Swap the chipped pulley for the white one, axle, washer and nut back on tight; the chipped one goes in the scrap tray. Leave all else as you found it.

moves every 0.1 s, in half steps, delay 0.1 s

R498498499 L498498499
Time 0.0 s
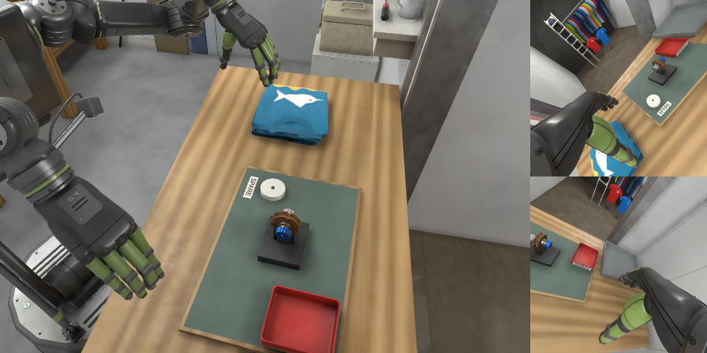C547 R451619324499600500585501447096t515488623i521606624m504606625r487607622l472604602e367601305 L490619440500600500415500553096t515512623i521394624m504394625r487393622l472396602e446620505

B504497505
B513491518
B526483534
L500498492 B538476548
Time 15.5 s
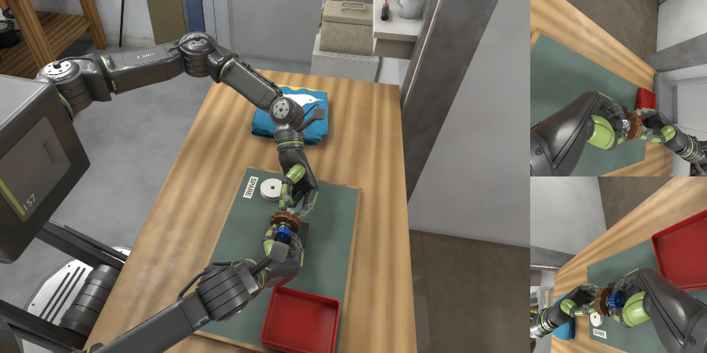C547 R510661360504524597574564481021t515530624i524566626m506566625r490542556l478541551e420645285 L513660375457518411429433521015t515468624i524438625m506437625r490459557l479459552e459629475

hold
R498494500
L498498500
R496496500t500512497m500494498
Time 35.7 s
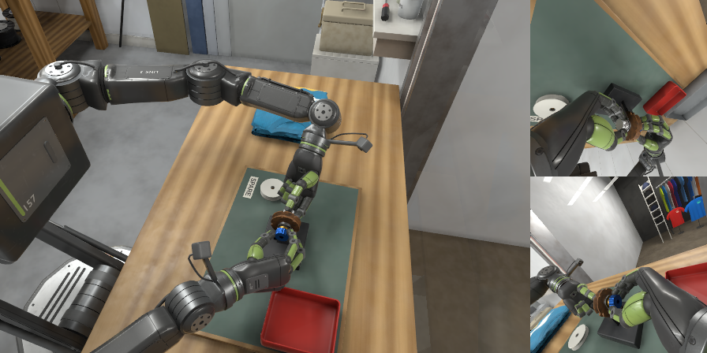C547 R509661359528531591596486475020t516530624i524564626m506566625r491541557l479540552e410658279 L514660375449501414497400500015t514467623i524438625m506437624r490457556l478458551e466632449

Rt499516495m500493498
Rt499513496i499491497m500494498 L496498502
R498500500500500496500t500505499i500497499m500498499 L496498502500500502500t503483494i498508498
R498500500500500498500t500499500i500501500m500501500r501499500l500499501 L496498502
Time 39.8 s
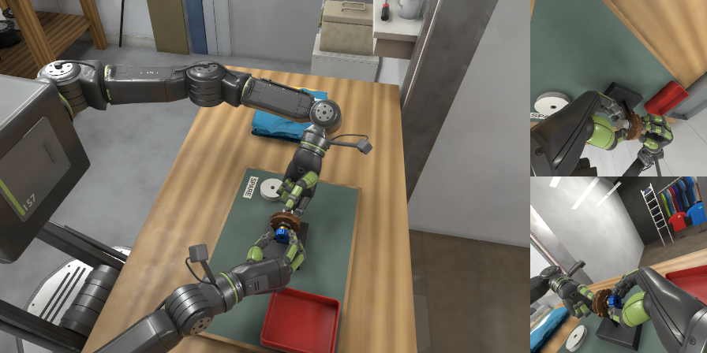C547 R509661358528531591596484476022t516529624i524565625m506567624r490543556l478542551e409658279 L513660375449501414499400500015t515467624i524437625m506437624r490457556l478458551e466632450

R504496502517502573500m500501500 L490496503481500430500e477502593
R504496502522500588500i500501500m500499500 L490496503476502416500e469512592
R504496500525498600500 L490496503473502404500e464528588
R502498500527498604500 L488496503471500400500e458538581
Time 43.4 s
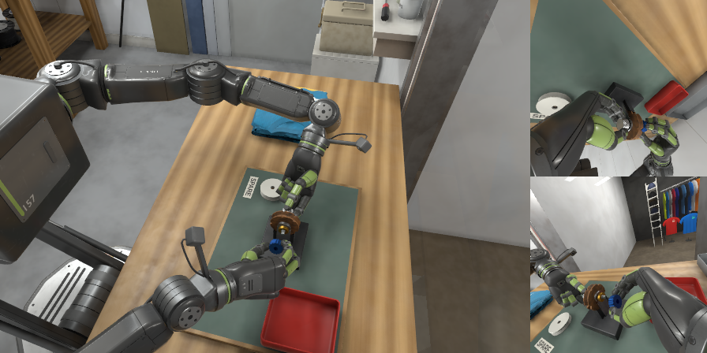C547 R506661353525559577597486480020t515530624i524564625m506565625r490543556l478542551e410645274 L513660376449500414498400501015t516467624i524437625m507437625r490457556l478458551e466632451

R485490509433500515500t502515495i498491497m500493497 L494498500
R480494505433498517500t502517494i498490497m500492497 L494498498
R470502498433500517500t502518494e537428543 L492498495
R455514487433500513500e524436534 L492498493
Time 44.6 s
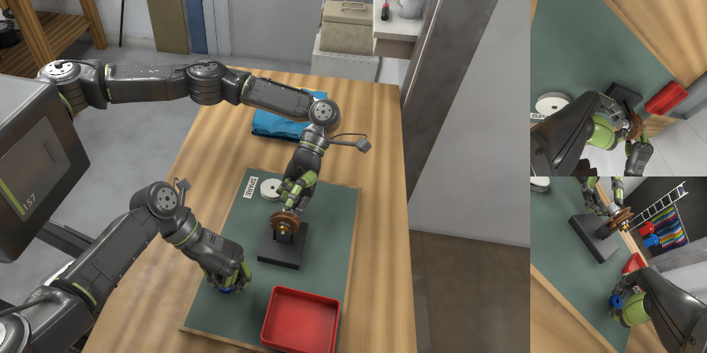C547 R482676342501596472600497492020t515530624i524564625m506565625r490543556l478542551e423618288 L513660376450500414498400501015t516467624i524437625m507437625r490457556l478458551e466632451

hold
hold
R498502500
R498504500t501510498i499495499m500496499
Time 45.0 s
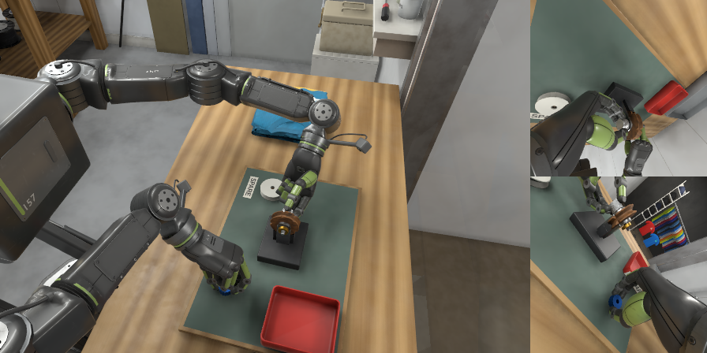C547 R482676342500596471600497492020t515529624i524564625m506565625r490543556l478542551e424618289 L513660375450500414498400501015t516467624i524437625m507437625r490457556l478458551e466632451

R498504500t500503499i500498499m500499499
Rt500499500i500501500m500501500
Rt500497500i500504500m500503500
Rt500496499i500506500m500505500
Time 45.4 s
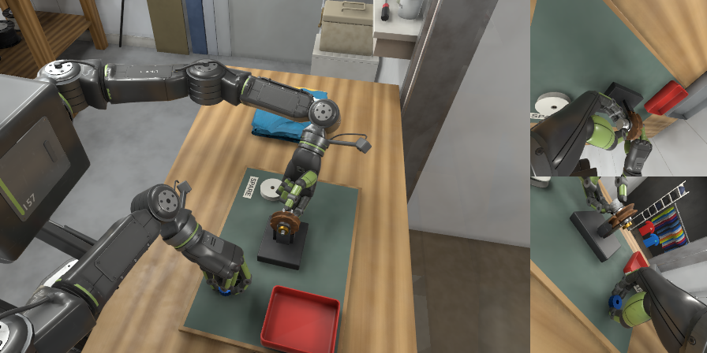C547 R482677342501596472600497492022t515527624i524564625m506566625r490543556l478542551e424618289 L513660375450500414498400501015t516467624i524437625m507437625r490457556l478458551e466632450

Rt501496500i500508501m500506501r500500503l500499504
Ri501509501m500502500r500499503l500499503
Ri501509501r500498507l501498506
R498496498t500499500i501509501r500499504l501499503
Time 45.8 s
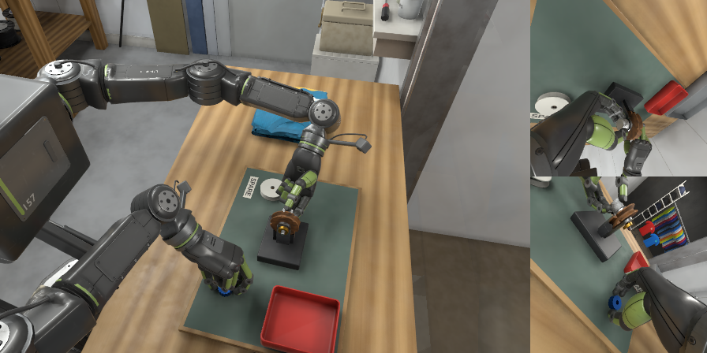C547 R482677342501596472600497492031t515523624i523567625m506571625r490542558l478541553e424618289 L513660375450500414498400501015t516467624i524437625m507437625r490457556l478458551e466632450

R498482498r500499503l500500503
R498468500r500500502l500500502
R498464500i500497500 Lt501485495m499510495
R498468500i500496500r500500502
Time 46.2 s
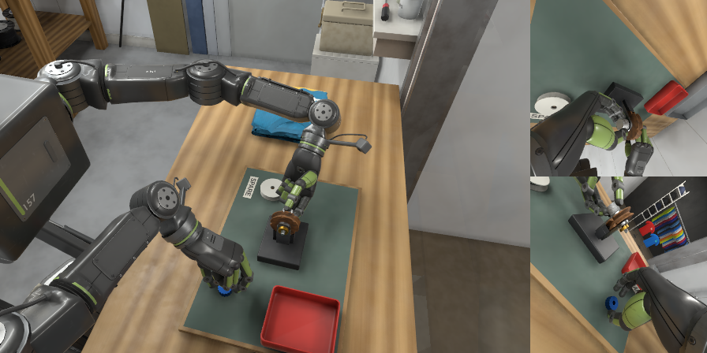C547 R482675342500596472600497492036t515523624i524575626m506571625r490541562l478540557e423617289 L513660375450500414498400501015t516467624i524437625m507437625r490457556l478458551e466632450

R496480498i500496500r500500502l501500501
hold
R498498500
hold
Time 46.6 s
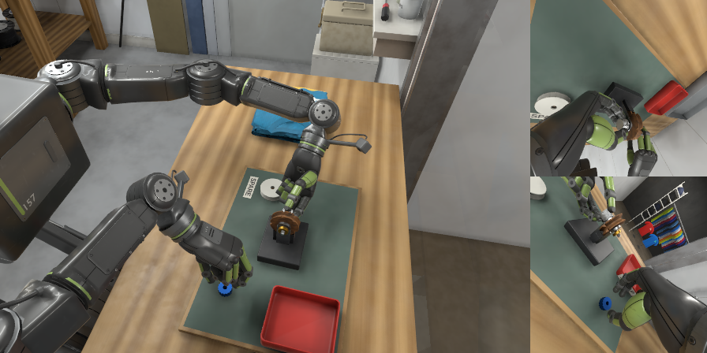C547 R482669342500596472600497492033t515523624i524571626m506571625r490541565l479540559e423615288 L513660375450500414498400501015t516467624i524437625m506438624r490457556l478458551e466632450

hold
Rt500496501i499505501m500496498
Rt500486502i497516502m499484487
Rt500474501i496527500m499475469
Rt500471498i494527497m500479461
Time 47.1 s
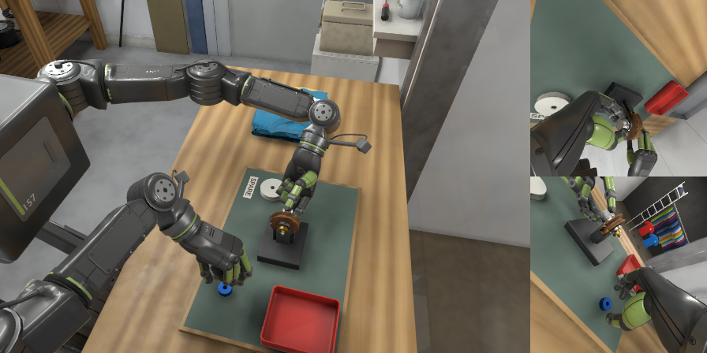C547 R482670342500596472600497492042t515513626i522583628m505558616r490541565l479540559e423615289 L513660375450500414498400501015t516467624i524437625m506438624r490457556l478458551e466632451

Rt500480496i494518496m501491470
Rt500490497m501498482
Rt500496499i498502499m501500492
Rm500500495 Lt499485495m500509496
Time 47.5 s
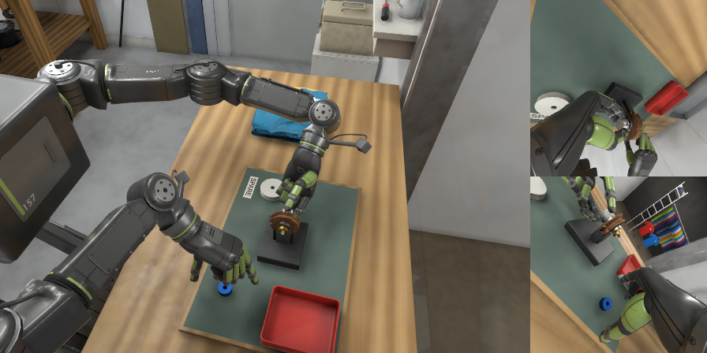C547 R482670342500596472600497492071t515489623i516606624m506543577r490541565l479540559e423615289 L513660375450500414498400501015t516467624i524437625m506438624r490457556l478458551e466632451

Rm500500498
R500494500504502498500t500514502i499487502
R508486501518504499500t500512502i500482502
R518480503534508500500t500514501i500485501
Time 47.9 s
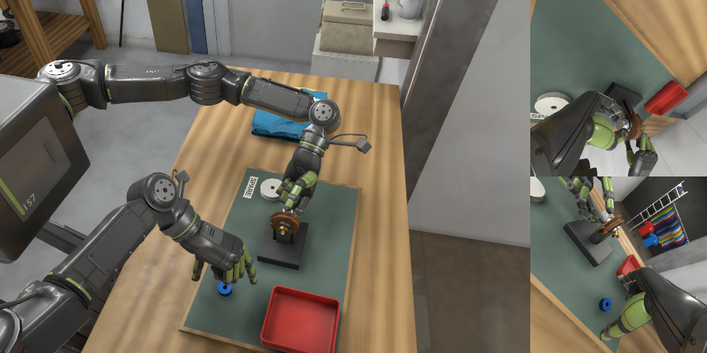C547 R482669342501596473600497492067t515491624i515602625m506543574r490541565l479540559e423615288 L513660375450500414498400501015t516467624i524437625m506438624r490457556l478458551e466632451

R526482506548510501500t500510500i500489500
R532486506558512500500t500509500i500489500
R534486506562514501500t500510500i500489500
R533486508562514501500t500509500i500489500
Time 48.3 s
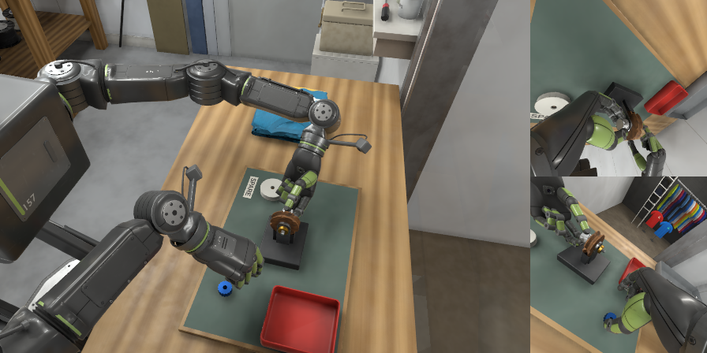C547 R489666345499599513598503483039t515508625i515580626m506543574r490541565l479540559e419620282 L513660375450500414498400501015t516467624i524437625m506438624r490457556l478458551e466632451

R533488508562514501500t500508500i500494500
R533490508562514501500t500508500i500494500
R533490508564514499500t500501500i500498500
R531492510562514499500t501504499i501491499m500500499
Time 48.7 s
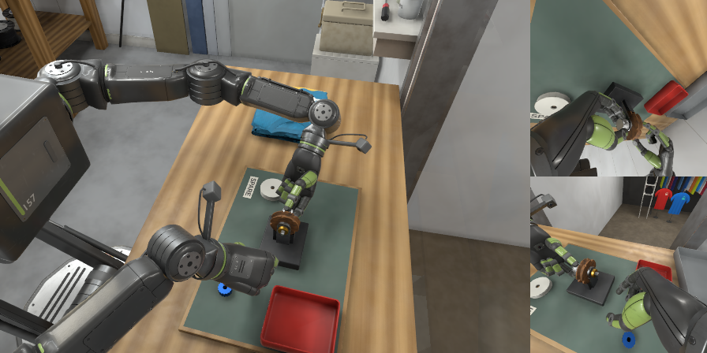C547 R497663349502582557596514476024t515518625i515571626m506543574r490541565l479540559e415630277 L513660375450500414498400501015t516467624i524437625m506438624r490457556l478458551e466632451

R531494512562514501500t500505500i500499500m500501500
R531494512560514500500t500509498i500493498m500500499
R527494512554512500500t499503500i499503500m500500501
R523496516544510501500
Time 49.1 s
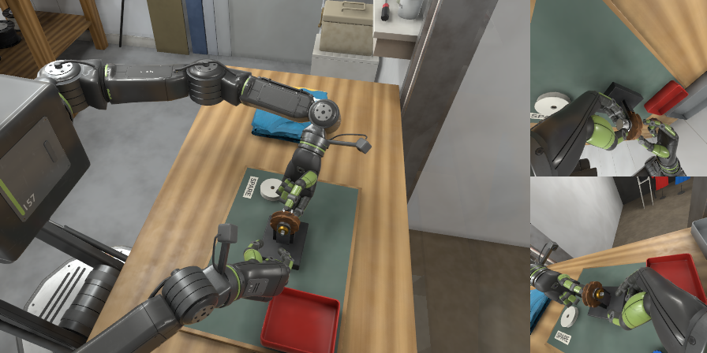C547 R504661352509552585594524475017t515523624i516567625m506544574r490541565l479540559e413642276 L513660375450500414498400501015t516467624i524437625m506438624r490457556l478458551e466632451

R518502525530508500500t500498501
R512504531516504499500
R505500518506502498500
hold
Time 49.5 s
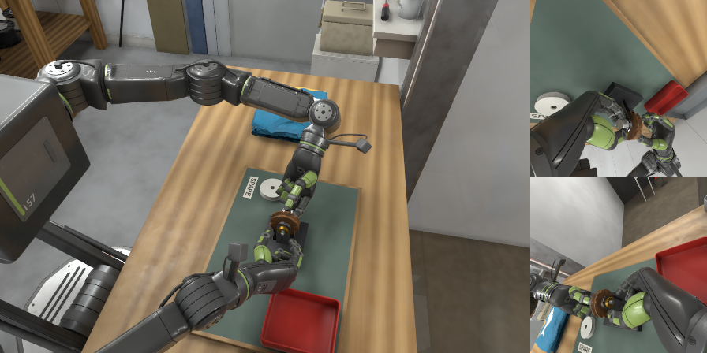C547 R509661358514530594592531477018t515523625i515570625m506543575r490541565l479540559e414650280 L513660375450500414498400501015t516467624i524437625m506438624r490457556l478458551e466632451

R496498500500500500500
hold
hold
R498498506
R499498514500498500500
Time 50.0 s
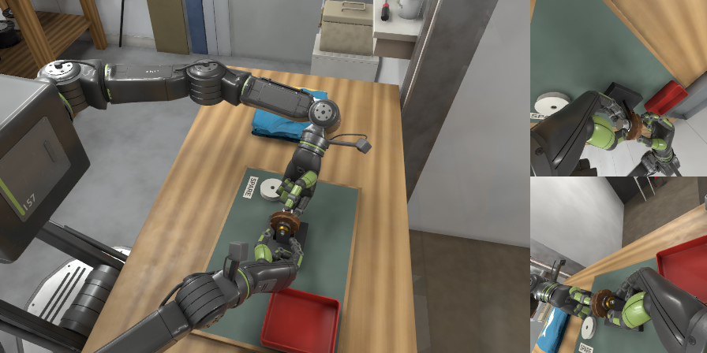C547 R509661358515529595592531476019t515523625i515570625m506543575r490541565l479540559e414650280 L513660375450500414498400501015t516467624i524437625m506438624r490457556l478458551e466632451

R501498518
R501498514t500507500i500495500
R499498508
Rt500507500i500495500
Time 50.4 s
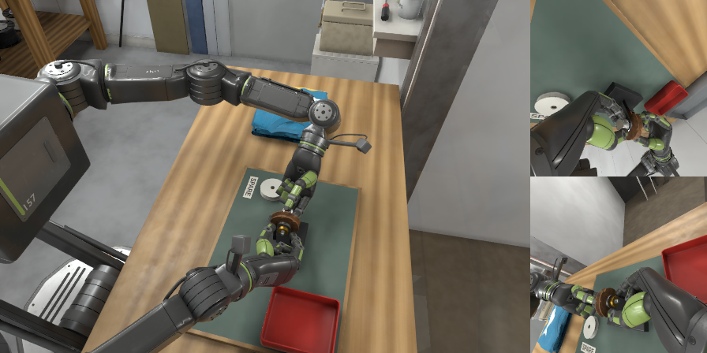C547 R510661361514529595592531477014t515527625i515568625m506543575r490541565l479540559e416650282 L513660375450500414498400501015t516467624i524437625m506438624r490457556l478458551e466632451

Rt500502500i500499500
Rt501506498i501494499m500500498r500500499l500500499
Rm500500497r500500497l500500497
Rm500500497
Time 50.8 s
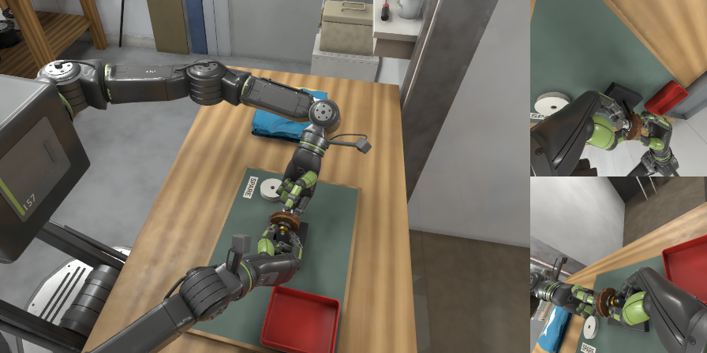C547 R510661362514529595592531477007t515532624i515564625m506543573r490541565l479540559e416650282 L513660375450500414498400501015t516467624i524437625m506438624r490457556l478458551e466632451

R496498498t500504499i500496499m500500497r500500497l500500498
Rt500503499i500497499
Rt500501500i500499500m500500501r500500501
Rt500499500i500501500l500500501
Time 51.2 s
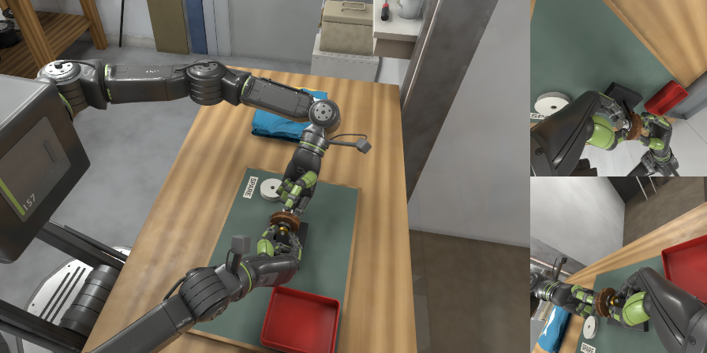C547 R510661361514529595592531477007t515532624i515564625m506544570r490541562l479540556e416650282 L513660375450500414498400501015t516467624i524437625m506438624r490457556l478458551e466632451

Rt500497500i500503500
Rt500497500i500503500
hold
Rt500498500m500500501r500500501l500500501
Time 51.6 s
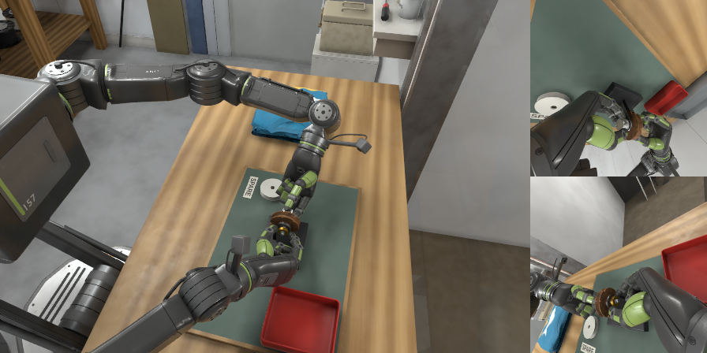C547 R510661361514529595592531477012t515529624i515567625m506544572r490541563l478540557e416650282 L513660375450500414498400501015t516467624i524437625m506438624r490457556l478458551e466632451

Rt500498500m500500502r500500502l500500502
hold
Rr500500502
Rt500499500
hold
Rl501499501
hold
R496496500500498500500
R496496500500496500500t500504500i500495500
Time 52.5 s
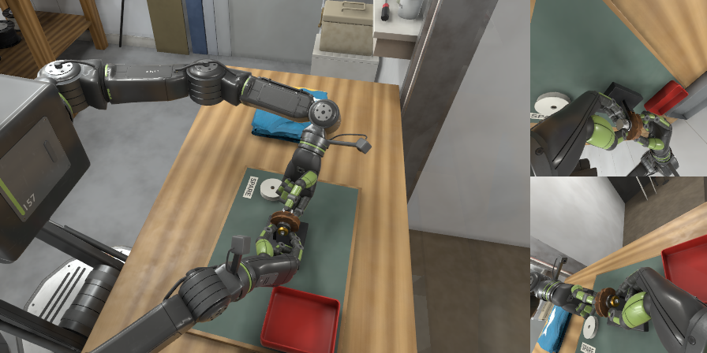C547 R510661361514529595592531477015t515526624i515568626m506543574r490540566l479539560e416650282 L513660375450500414498400501015t516467624i524437625m506438624r490457556l478458551e466632451

hold
Ri500495500
Rt500499500i500498499
Rt500503499i500494498r500500499l500501499
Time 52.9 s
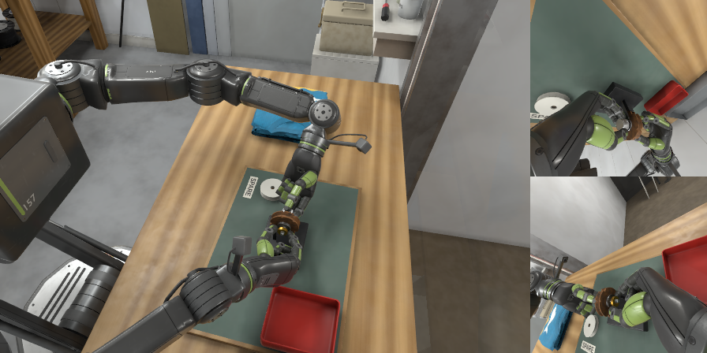C547 R510661361512529595593531479009t515530624i515564626m506544574r490540566l479539560e416650282 L513660375450500414498400501015t516467624i524437625m506438624r490457556l478458551e466632451

Rt500507498i501491497m500500497r500500497l500500498
R496496498t501510498i502489497l501500497
R496496494m500500497r500500497l501500497
R493496485498500498500i502489497m500500497r500500497
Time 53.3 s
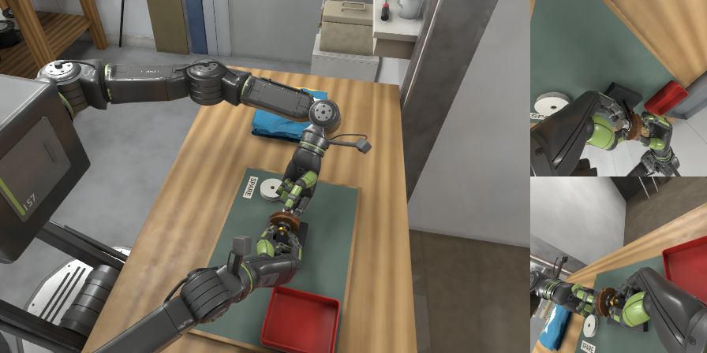C547 R510661361512529595593531479007t515531624i515562625m507544572r491540564l479539558e416650282 L513660375450500414498400501015t516467624i524437625m506438624r490457556l478458551e466632451

R490496471492498499500m500500497l500500498
R487494463484496499500m500500497r499500497l500500498
R486492473470492498500t501509497i501490497m500500497l500500498
R487492491454488499500m500500497r500501497l500501498
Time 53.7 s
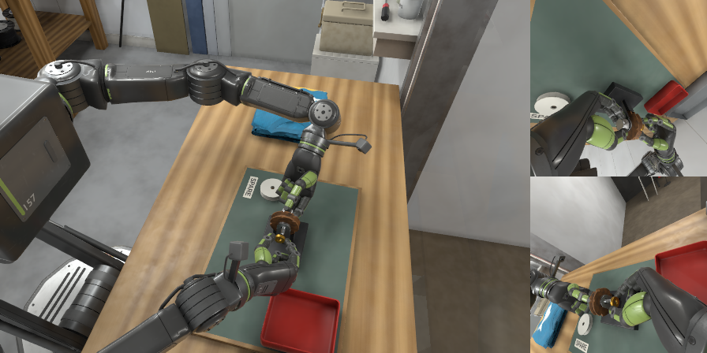C547 R508661355511535593593529478007t515530624i516561625m507544568r490540561l479539555e413649279 L513660375450500414498400501015t516467624i524437625m506438624r490457556l478458551e466632451

R488488501444486500500
R488488503440486500500m500500497r500501498l500501498
R486490501438486497500e530430524
R484490503438486497500
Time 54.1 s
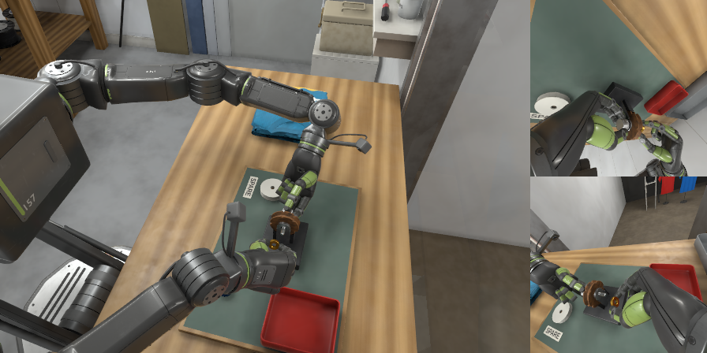C547 R506661354503564577595522478007t515530624i516561625m507544565r490541558l479540553e418636281 L513660375450500414498400501015t516467624i524437625m506438624r490457556l478458551e466632451

R484492503438486497500m500501499r500501499l500501499
R482496505438486497500
R466508506438486497500
R447522508438486499500r499501499
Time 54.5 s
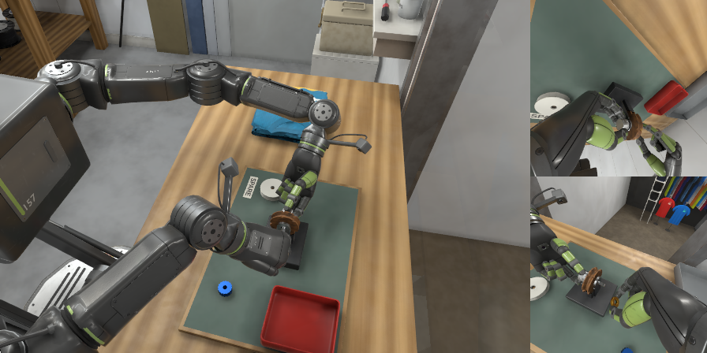C547 R502661352498594534598509482008t515530624i516561625m507545563r490542557l478541551e424623287 L513660375450500414498400501015t516467624i524437625m506438624r490457556l478458551e466632451

R435532511440486500500
R431538513444486498500
R439540510452488499500
R453538507464490499500
